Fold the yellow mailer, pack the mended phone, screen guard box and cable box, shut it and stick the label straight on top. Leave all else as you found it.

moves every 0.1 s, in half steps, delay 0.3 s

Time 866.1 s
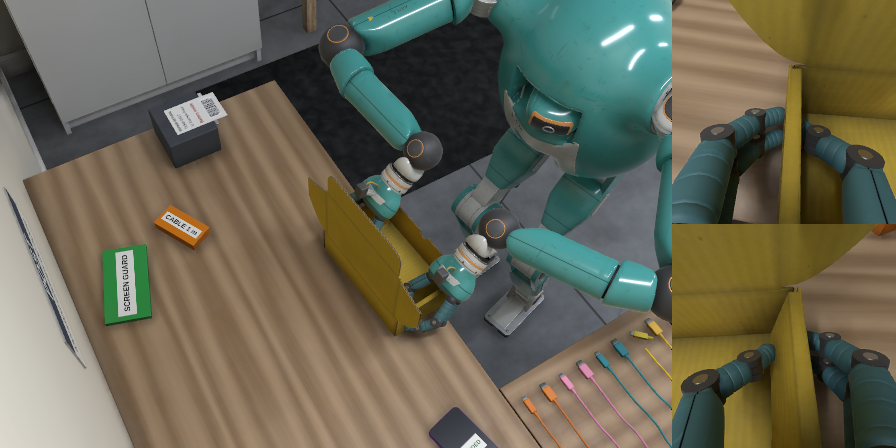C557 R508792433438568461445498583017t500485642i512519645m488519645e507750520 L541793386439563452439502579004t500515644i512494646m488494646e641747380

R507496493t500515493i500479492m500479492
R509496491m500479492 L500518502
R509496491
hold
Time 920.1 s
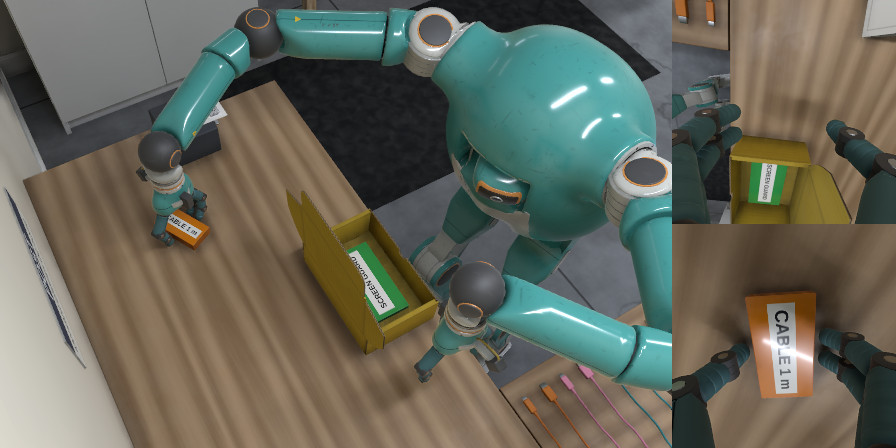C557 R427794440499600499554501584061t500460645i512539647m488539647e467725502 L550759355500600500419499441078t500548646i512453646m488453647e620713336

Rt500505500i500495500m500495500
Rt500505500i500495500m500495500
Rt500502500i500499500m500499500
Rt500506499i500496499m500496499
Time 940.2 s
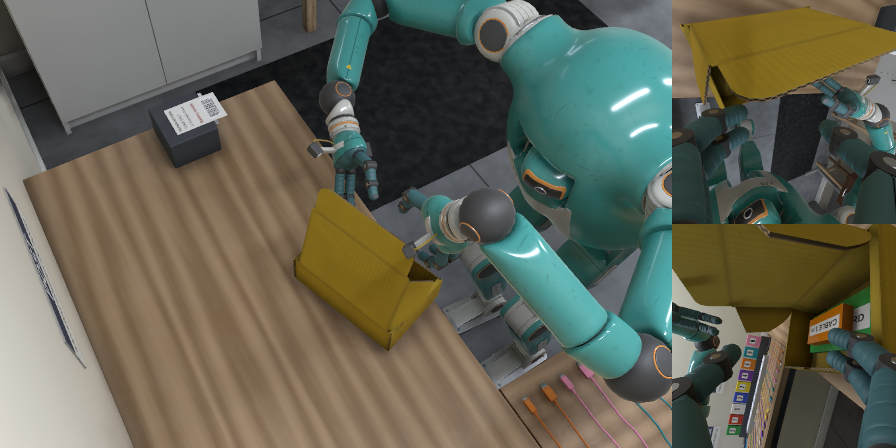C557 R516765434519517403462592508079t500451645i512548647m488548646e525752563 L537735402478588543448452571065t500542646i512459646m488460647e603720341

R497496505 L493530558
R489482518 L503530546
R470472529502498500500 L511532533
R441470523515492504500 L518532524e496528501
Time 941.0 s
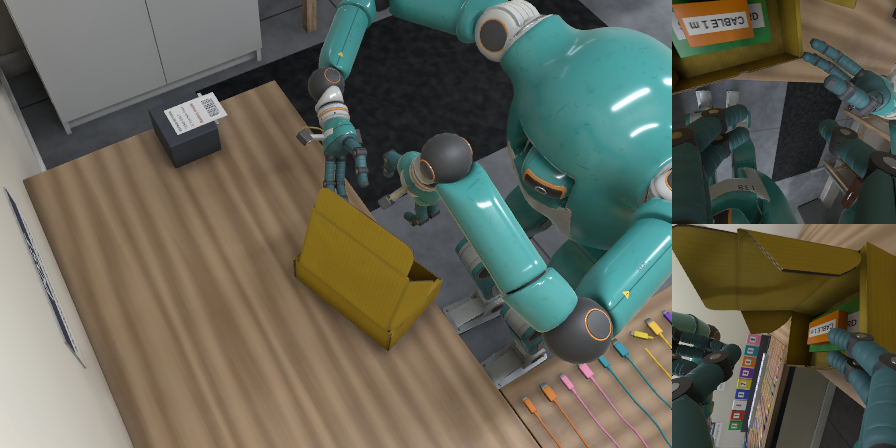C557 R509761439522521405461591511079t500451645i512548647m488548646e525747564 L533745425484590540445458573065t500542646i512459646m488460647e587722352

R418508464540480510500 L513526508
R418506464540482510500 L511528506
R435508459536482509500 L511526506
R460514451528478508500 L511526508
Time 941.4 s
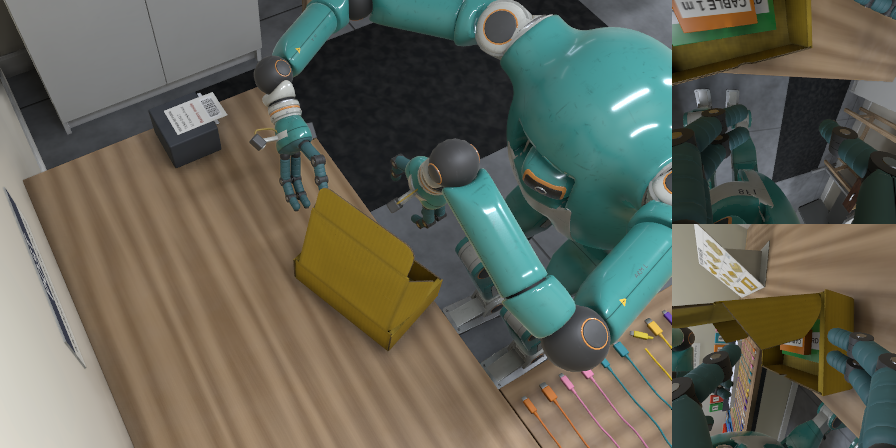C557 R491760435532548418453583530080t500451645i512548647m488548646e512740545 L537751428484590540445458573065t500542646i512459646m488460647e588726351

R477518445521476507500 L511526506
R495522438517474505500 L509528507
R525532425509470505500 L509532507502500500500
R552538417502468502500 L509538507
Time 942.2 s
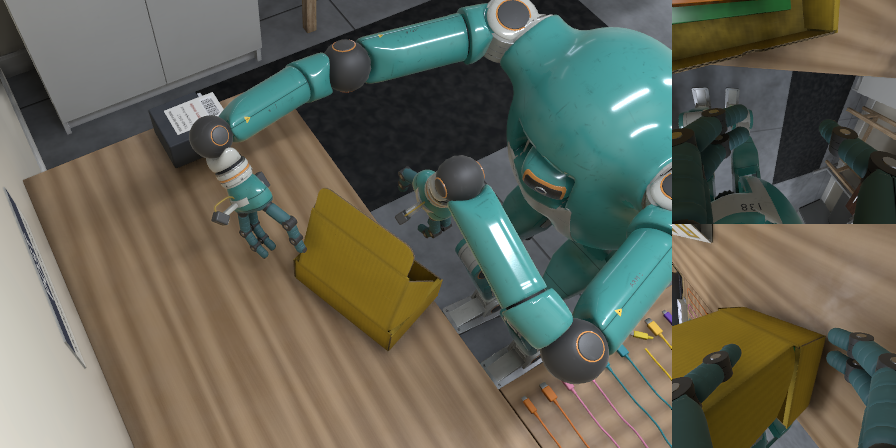C557 R482770411551573455433567533080t500451645i512548647m488548646e509732485 L541765431484590540445458573065t500542646i512459646m488460647e590734349

R571516461496472499500 L509534507495500507500
R555510479498474498500 L507528507493500509500
R545506493500476500500 L502526502494500511500
R536504498500478500500t500499500 L498528498492500513500
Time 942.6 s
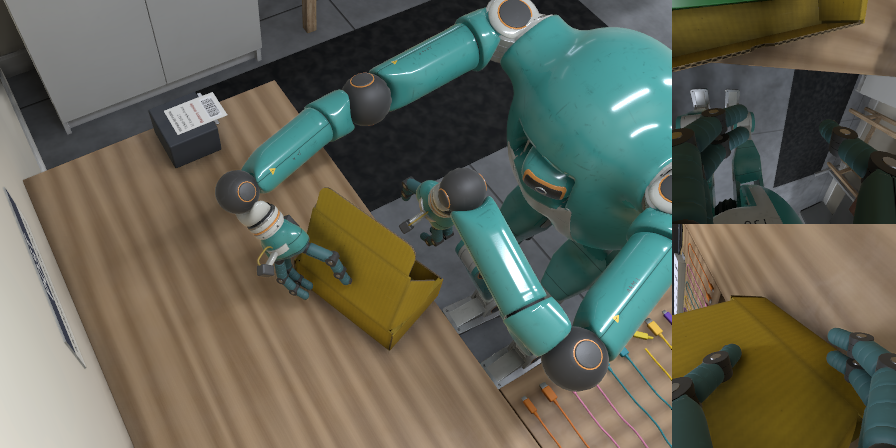C557 R501776397562571468428568511079t500451645i512548647m488548646e518734468 L544774432484590540446458573065t500542646i512459646m488460647e592739349

R518502501 L493526495492500513500
R507502503500494500500 L489522492492500511500
Rt500496500 L489516492495500507500
Li500495501
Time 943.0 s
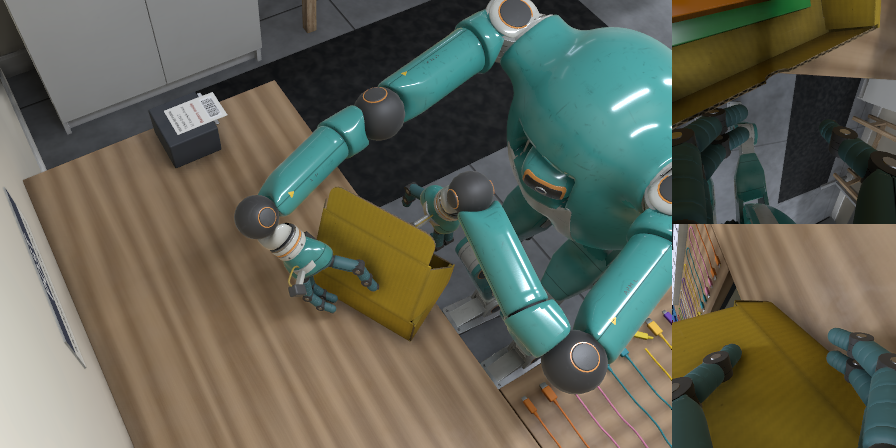C557 R512777394567571479427569497079t500452645i512548647m488548646e524734460 L544780433476591535449458575065t500542646i512460646m488460647e592742349

Rt500493501 Li500494501
Li500493501
Rt500492501 L493504493502504500500i500493500
Rt500491500 L502492498505504495500i500492500
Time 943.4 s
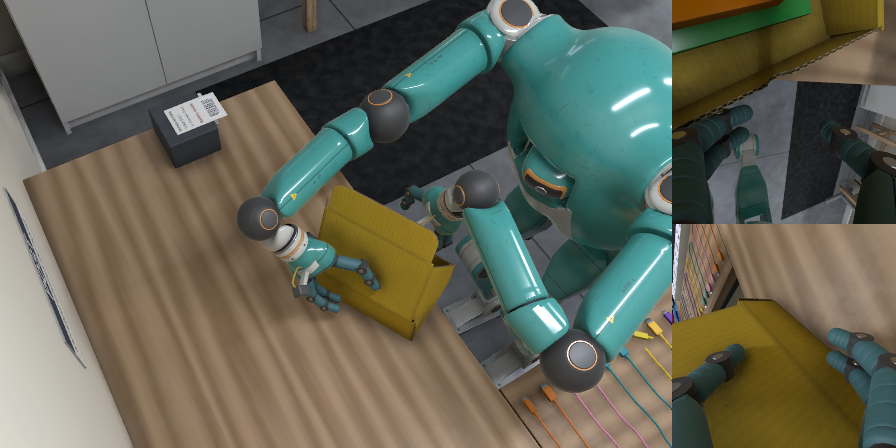C557 R513776394568570480428569497076t500455645i512548647m488548646e525733459 L544782433471591531450458576063t500542646i512464646m488460647e592743349

L513480504510504488500
Rt500492499 L524468512515504481500i500493500
L531460519517504479500i500498500
Rt500498500 L523452517513502480500i500503500
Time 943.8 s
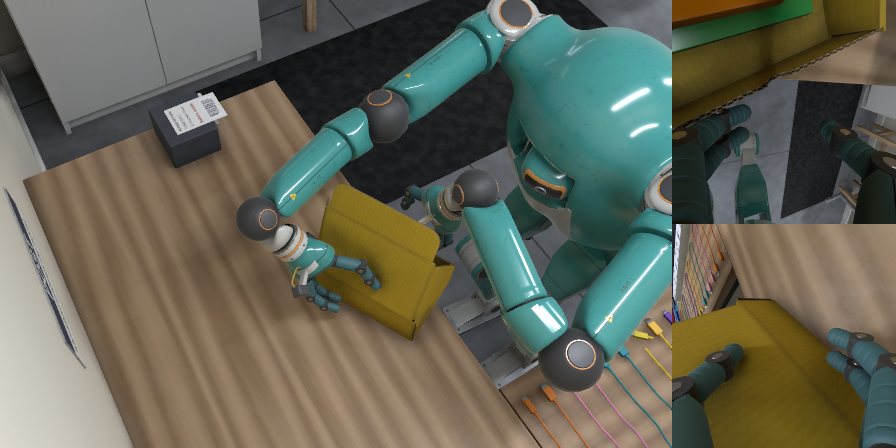C557 R512777394568570480428569497078t500453646i512548647m488548646e525733459 L544782433473591531449459576064t500542646i512461647m488460647e592742349

Rt500501500 L511446508511502482500
L505450503508502489500
R500500500t500503500 L500462500505500493500i500502500
Rt500503500 L498480498
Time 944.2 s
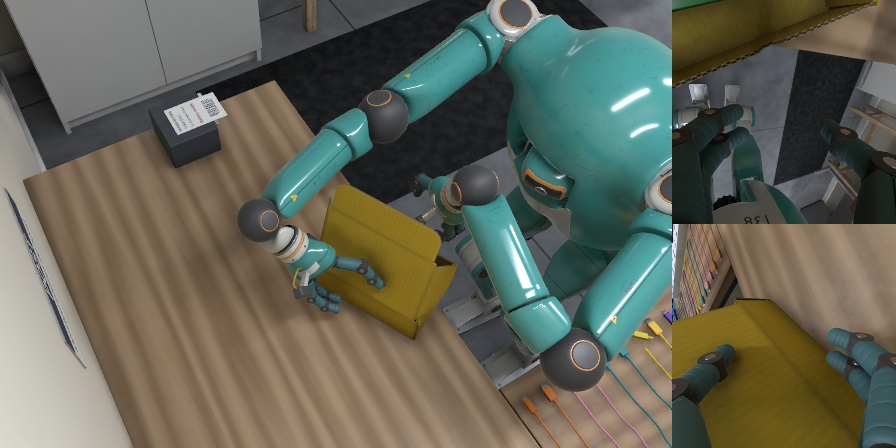C557 R513777394568571480427569496085t500446645i512548647m488548646e525734459 L550773436486590541444458572067t500542646i512456647m488460647e591740349

Rt500503500
Rt500503500
hold
hold
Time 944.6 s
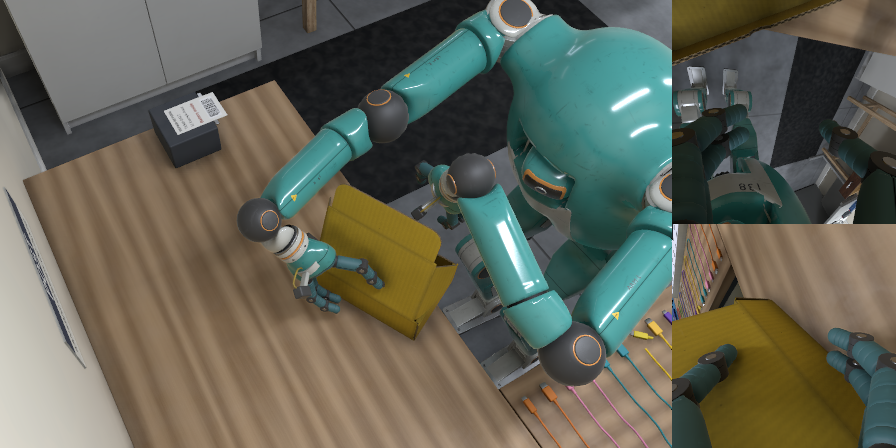C557 R513777394568571480427569496083t500448645i512548647m488548646e525734460 L550765437492589545442459570065t500542646i512459647m488460647e590737350

hold
hold
R476496504500510500500t500504500i500496500m500495500
R451494510500522500500i500495500
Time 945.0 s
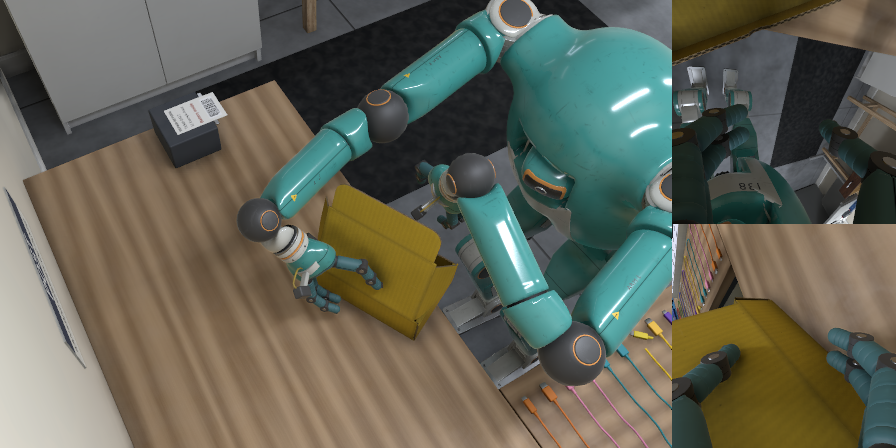C557 R513777394568571480427569495080t500450645i512548647m488548646e524734460 L550765437492589545442459570065t500542646i512459647m488460647e590737350

R428490521500532502500t500504500m500494500e472492529
R414486533502538502500i500495500m500495500e454496556 L498502502
R408484547504540501500t500502500 L483506511496494501500
R411482554504540501500t500503500 L469512519490488502500
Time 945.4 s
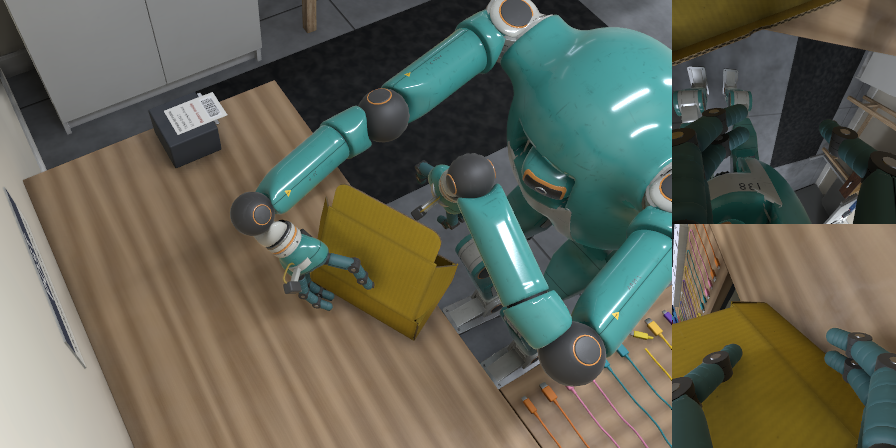C557 R509777395567571477427569499077t500452645i512546647m488546646e524732460 L550765437492589545442459570065t500542646i512459647m488460647e590737350

R417478563504540501500t500503500i500498500m500498500 L457514525484484502500
R424476570504538501500t500509500i500494500m500493500 L450516530482480503500
R435472579502534502500t500502500i500500499m500500501 L448518532482478503500
R446470585500532500500i500501500m500502500 L448520530482480503500
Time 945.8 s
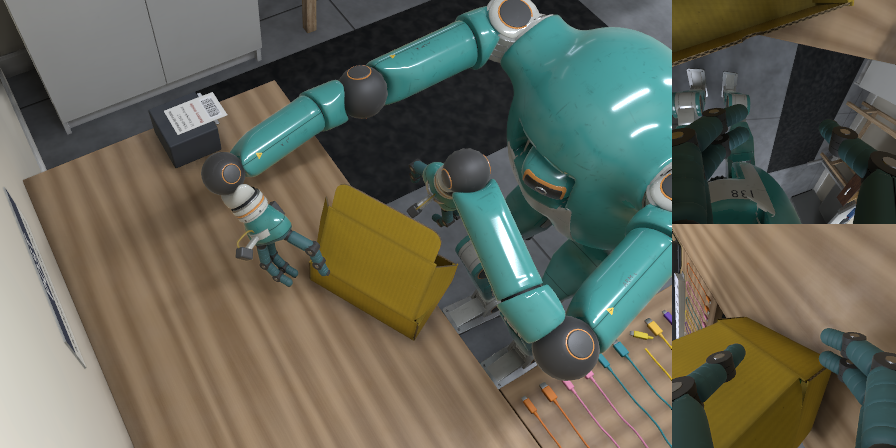C557 R488773404555572459430567524068t500456645i512541647m488541646e514732475 L547766439489590542439461569065t500542646i512459647m488460647e587736353

R455464588498532502500t500497500m500503500 L448520530483480505500
R468460584495528505500 L450518530483480505500
R504456566490516512500e500500621 L456516527484482504500
R538454547487504518500e512500618 L459514524486484504500
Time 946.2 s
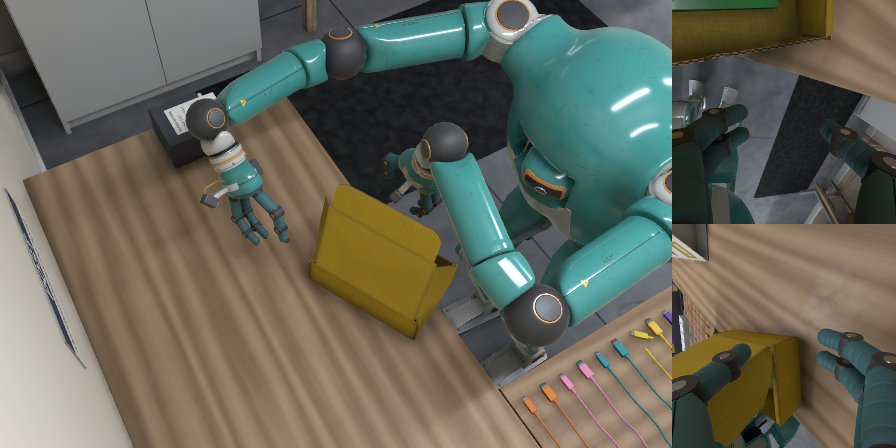C557 R474768419543574448437566542060t500461645i512538646m488538647e506731500 L537770444484594529431468565065t500542646i512459647m488460647e577731364

R556450538485498523500 L462520518488486502500
R571442538482496527500 L467532507492488501500
R579440540480496529500 L473544496494492503500
R579440540480496529500 L482542489
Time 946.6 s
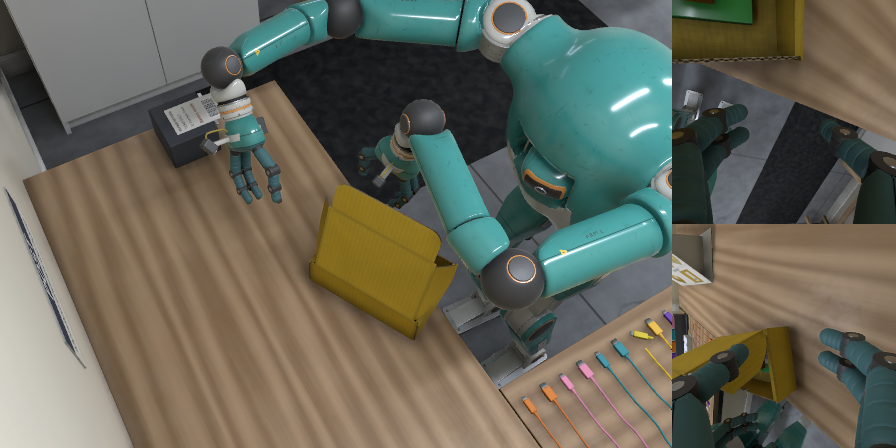C557 R472757436527573437440564548065t500459645i512540647m488540647e506730526 L525774450478597513422474557065t500542646i512459647m488460647e569728377

R572446535482496525500 L490532485
R555460526485496519500 L491520481500504500500
R535474517490496514500 L495504483500508500500
R517488507 L504500489500514500500
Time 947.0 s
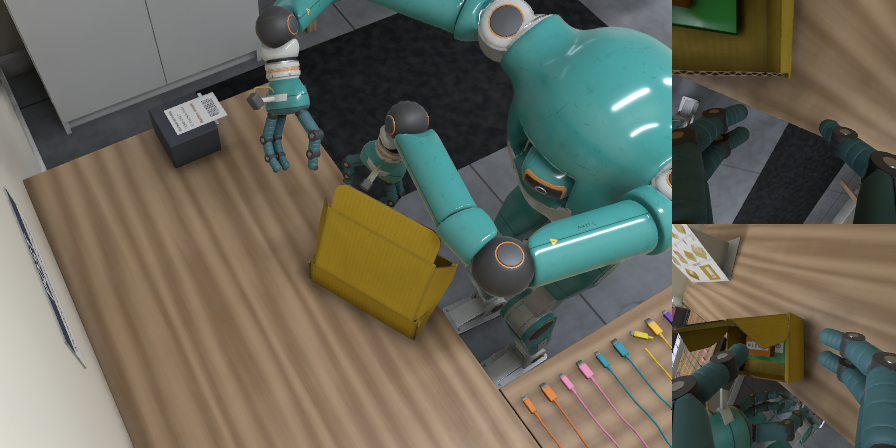C557 R486746443514569429427556540065t500458645i512540647m488540647e514724550 L519781451476597507419476553065t500542646i512459647m488460647e568731382

R504496501 L513500494500518500500
L516500496500518500500
L516500496500520500500
L515500494500520500500
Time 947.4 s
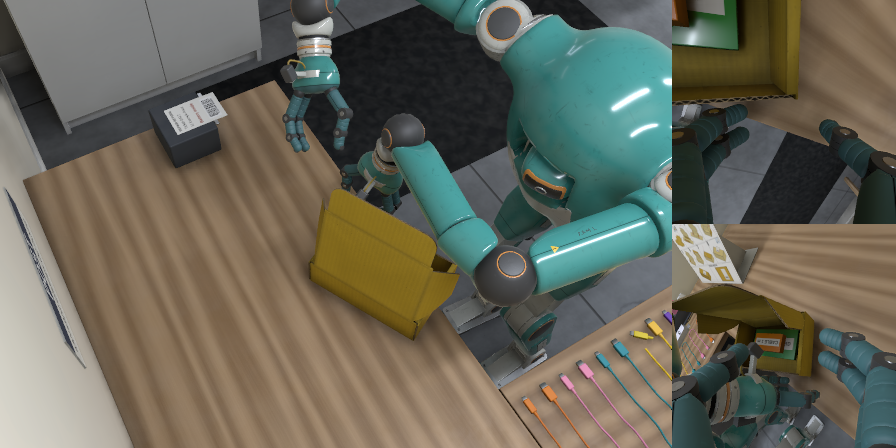C557 R496738449506563423419548533065t500458645i512540647m488540647e521719560 L518784447476597508421476557065t500542646i512459647m488460647e569733379

L515500494500520500500
L515500494500520498500
L517500491500520498500
L517500489500520500500
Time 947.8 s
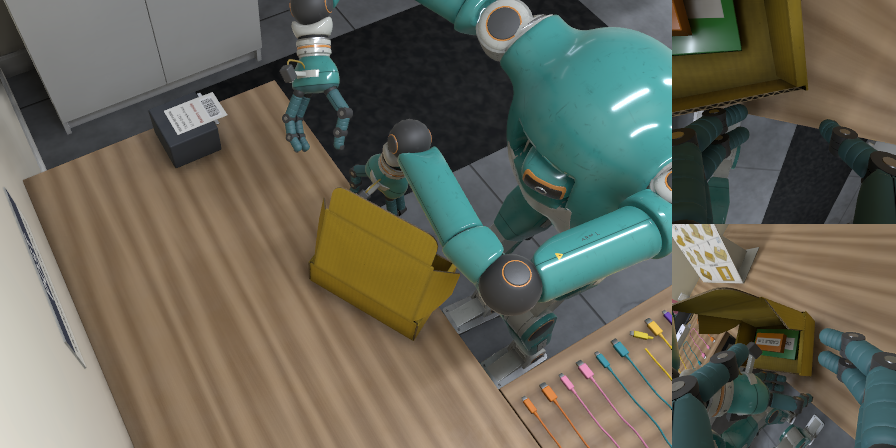C557 R496737449507563423419548533065t500458645i512540647m488540647e521719560 L521784446477597511431476568065t500542646i512459647m488460647e571733375

L516500487500520500500
L514500488500518500500
L511500490502516500500i500499499
L507500495
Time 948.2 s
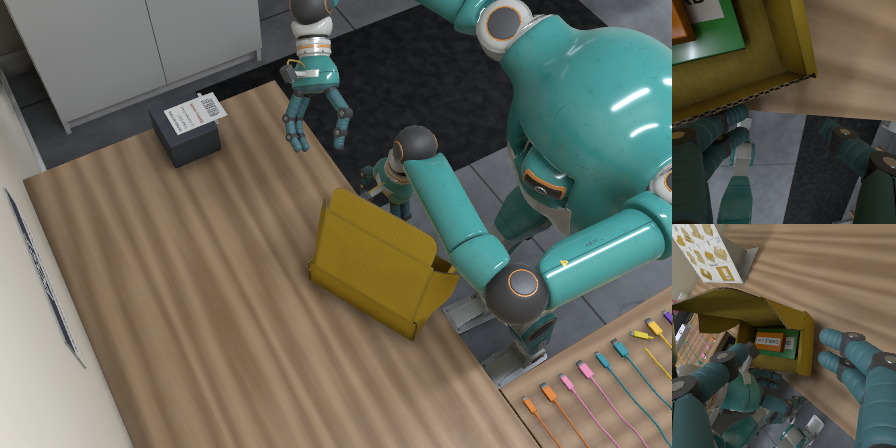C557 R496737449507563423419549533065t500458645i512540647m488540647e521719560 L525785445480597514442476578065t500542646i512460647m488460647e573733371

L502500498
hold
hold
hold
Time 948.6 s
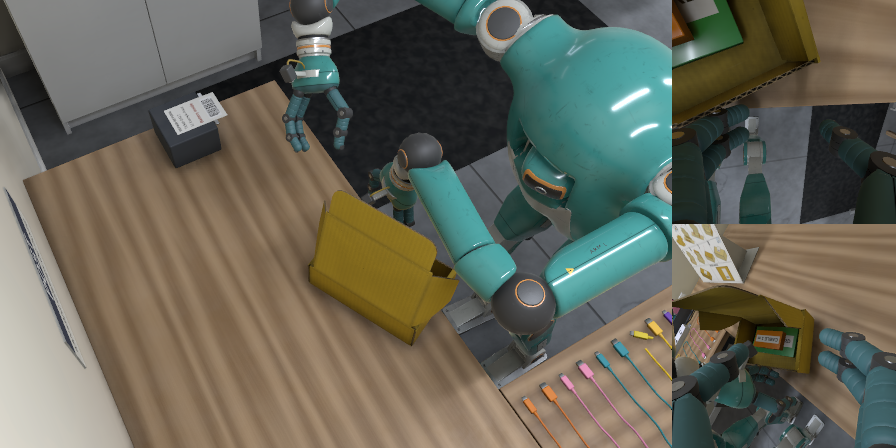C557 R496737449507563423419549533065t500458645i512540647m488540647e521719560 L528784442482597518452476584065t500542646i512461646m488460647e574734368

Li500498500
hold
L498500498
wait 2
L519500503
L535500505498496498500i500499501
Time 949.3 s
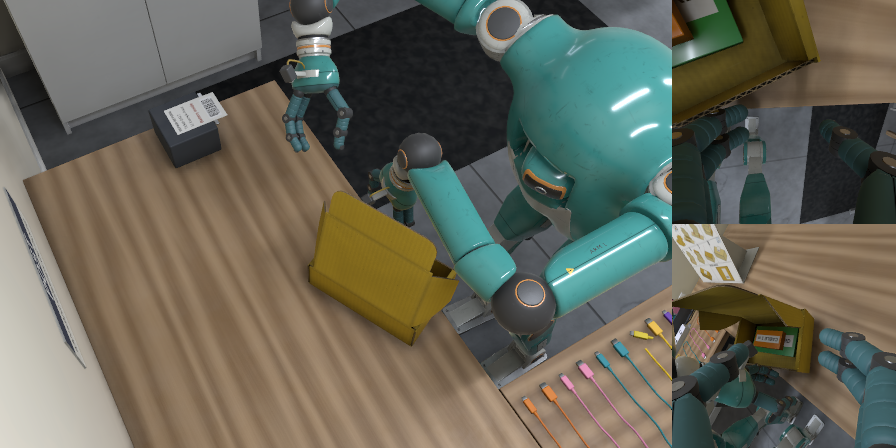C557 R496737449507563423419549533065t500458645i512540647m488540647e521719560 L528785442482597518452476584065t500542646i512459646m488460647e574734368

L532502495495482491500
L520506483492470485500i500501500e495484507
L515510477489464483500
L514510474489464481500
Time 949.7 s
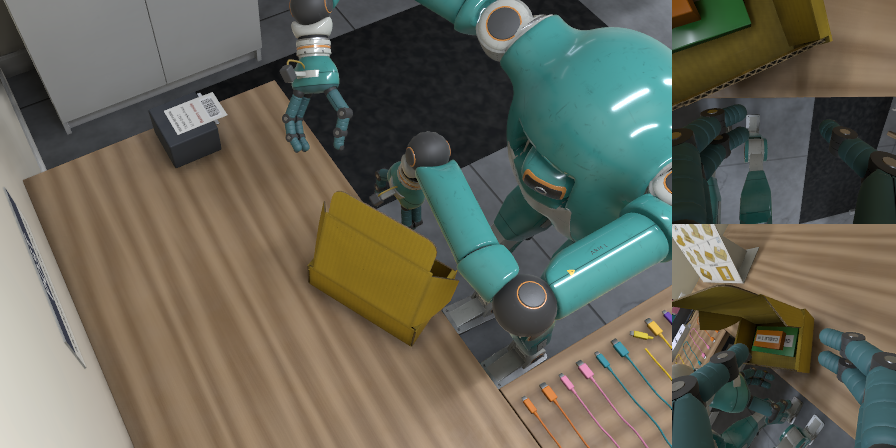C557 R496737448507563423419548533065t500458645i512540647m488540647e521719560 L532785443483597516449477583066t500542646i512458647m488460647e575734368

L527506467491470483500
L541502461492476489500
L550500458495480491500
L550500460495482491500
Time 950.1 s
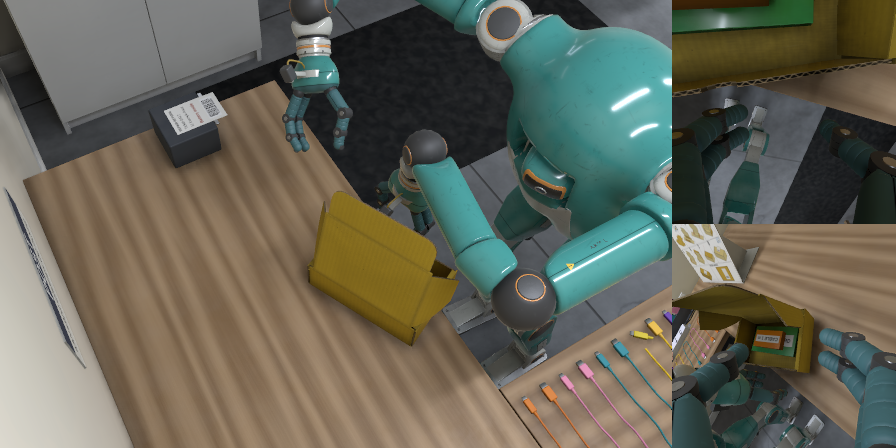C557 R496737449507563423419549533065t500458645i512540647m488540647e521719560 L536786438491599506429489570065t500542646i512459647m488460647e574731369

L533500463497488494500
L515500465497494496500
L501500469498502498500
L494500473500508498500
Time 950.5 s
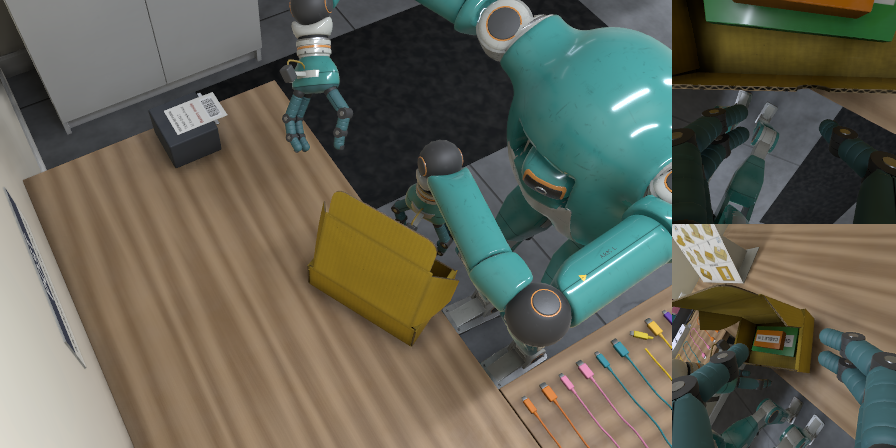C557 R497737448507563423419549533065t500458645i512540647m488540647e521719560 L547787428499600501417499556065t500542646i512460646m488460647e578731362

L492500475500514500500
L496500476500520500500
L500500476500524500500
L500500474500524500500
